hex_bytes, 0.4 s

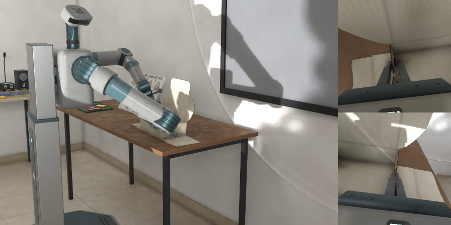R 32 632 2356, 69 61 39, 49 0 -87, 2. L -66 631 2574, 32 93 18, 49 0 -87, 23. Base. Camera 652, 0 21 98, 100 0 0

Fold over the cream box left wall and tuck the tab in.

7E080A812800800800FFF82290D6177F5751815CBE800800800
